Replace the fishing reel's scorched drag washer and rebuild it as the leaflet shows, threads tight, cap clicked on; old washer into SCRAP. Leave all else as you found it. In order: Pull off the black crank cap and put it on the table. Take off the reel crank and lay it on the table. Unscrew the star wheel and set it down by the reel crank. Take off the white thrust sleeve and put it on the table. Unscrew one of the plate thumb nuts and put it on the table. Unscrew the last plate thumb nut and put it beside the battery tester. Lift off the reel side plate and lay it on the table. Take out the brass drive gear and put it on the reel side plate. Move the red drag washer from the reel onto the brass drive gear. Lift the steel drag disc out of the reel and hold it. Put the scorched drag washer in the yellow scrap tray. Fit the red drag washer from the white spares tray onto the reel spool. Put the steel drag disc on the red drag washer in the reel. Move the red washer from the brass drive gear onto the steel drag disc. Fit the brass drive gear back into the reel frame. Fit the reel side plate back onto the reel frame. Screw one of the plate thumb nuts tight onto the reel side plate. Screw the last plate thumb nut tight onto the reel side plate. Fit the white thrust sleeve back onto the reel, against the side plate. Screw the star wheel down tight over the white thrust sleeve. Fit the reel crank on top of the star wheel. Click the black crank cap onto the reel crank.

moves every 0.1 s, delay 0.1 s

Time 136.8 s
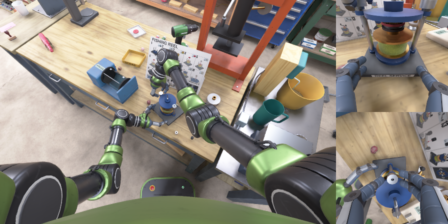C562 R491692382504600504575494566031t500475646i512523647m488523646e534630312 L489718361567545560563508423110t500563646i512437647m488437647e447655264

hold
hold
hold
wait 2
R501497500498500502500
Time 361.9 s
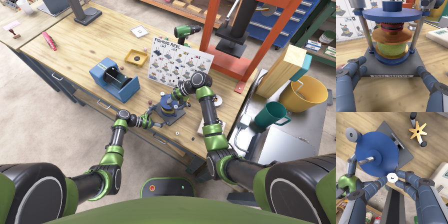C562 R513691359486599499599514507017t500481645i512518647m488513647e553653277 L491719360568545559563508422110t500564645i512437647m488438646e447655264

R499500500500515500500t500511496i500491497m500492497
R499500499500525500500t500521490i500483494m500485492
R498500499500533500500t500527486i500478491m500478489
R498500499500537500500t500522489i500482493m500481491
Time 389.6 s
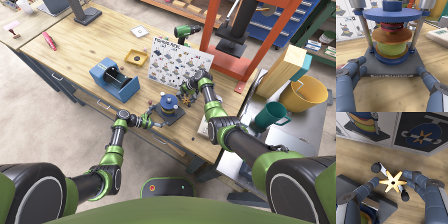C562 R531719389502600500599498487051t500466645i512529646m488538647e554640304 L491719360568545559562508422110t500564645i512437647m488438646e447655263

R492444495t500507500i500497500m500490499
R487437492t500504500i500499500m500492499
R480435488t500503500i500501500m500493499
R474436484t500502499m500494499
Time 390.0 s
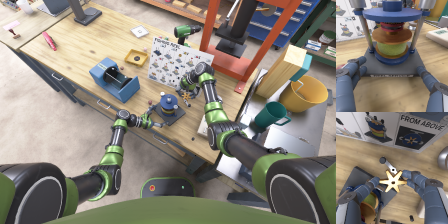C562 R528702388502600500599499487052t500465645i512529646m488538647e553643299 L491719360568545559562508422110t500564645i512437647m488437646e446655263

R467440480t500502500i500502501
R462444476t500502500m500495500
R458449474t500503500i500501500m500494500
R456453473t500505499i500499499m500493499
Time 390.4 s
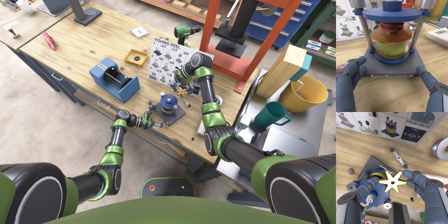C562 R518684381502600500599498487054t500464646i512531647m488538647e549645296 L491719360568545559562508422110t500564645i512437647m488437646e447655263

R459461475m500493499
R464471478i500499500
R475487485m500494499
R485500491
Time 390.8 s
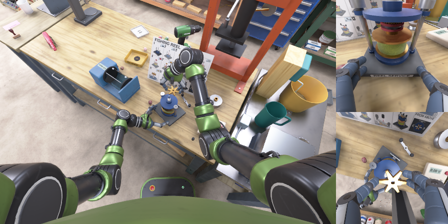C562 R506672374502600500599498487053t500464645i512530646m488538647e545645294 L491719360568545559562508422110t500564645i512437647m488438646e447655263

R493506495
Rt500503500
Ri500501500m500494500
R500501500t500502500
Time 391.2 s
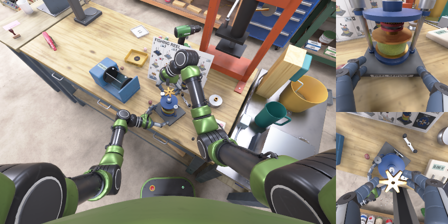C562 R504673372502600500599498487053t500464645i512530646m488538647e545646293 L491719360568545559562508422110t500564645i512437647m488437646e447655263

Rt500503500
Rm500493499
Rt500505500i500499500
hold
Rt500505499m500494499
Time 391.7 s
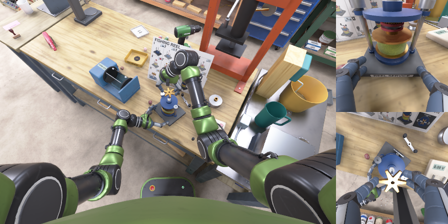C562 R504673372502600500599498487053t500464646i512530646m488537647e545646293 L491719360568545559562508422110t500564645i512437647m488438646e447655263

Rt500504499m500495499
Rt500503499i500501500
Rt500502500m500495500
hold
Rt500503500m500493499
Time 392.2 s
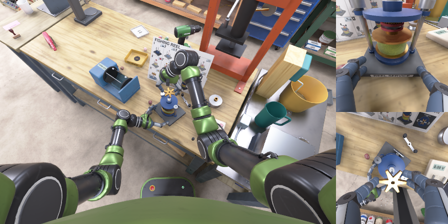C562 R504673372502600500599498487054t500464646i512531646m488537647e545646293 L491719360568545559562508422110t500564645i512437647m488438646e447655263

Rt500505499i500499500
R499501500m500493499
R499509500m500494499
R498517500t500504500
R499519500t500503500m500494500
R499517500i500501500m500495500
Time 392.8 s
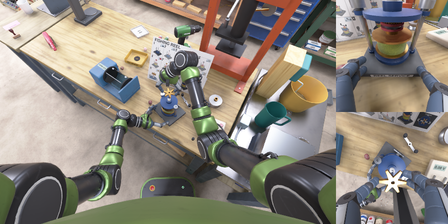C562 R503675372502600500599498487053t500464645i512530646m488538647e545646292 L491719360568545559562508422110t500564645i512437647m488438646e447655263

R500514500t500503500
R500513500
R500512500m500495499
R500511500m500494499
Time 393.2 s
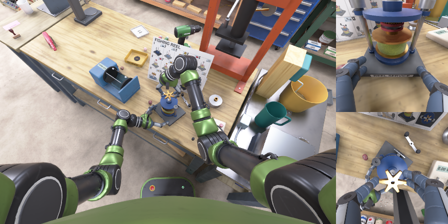C562 R503681372502600500599498487053t500464646i512531646m488538647e545647291 L491719360568545559562508422110t500564645i512437647m488438646e447655263

R500511500
R500512500
R499512500
R499511500
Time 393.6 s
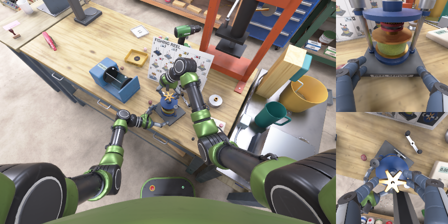C562 R503684372502600500599498487054t500464646i512531646m488537647e545647290 L491719360568545559562508422110t500564645i512437647m488437646e447655263

R499508500
hold
hold
hold
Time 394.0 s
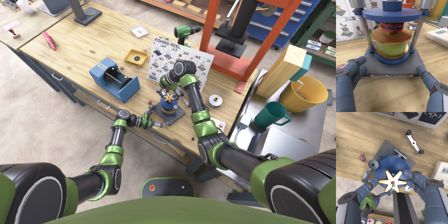C562 R503687372502600500599498487053t500464646i512531646m488538647e545647290 L491719360568545559562508422110t500564645i512437647m488437646e447655263

Rt500502500m500496500
R501499501t500501500m500499500
R507500507500500501500t500499500i500501500m500501500
R514500513500500502500t500498500i500503500m500502500
R519501510t500497500i500504500m500503500
R520501502t500497500i500505500m500505500
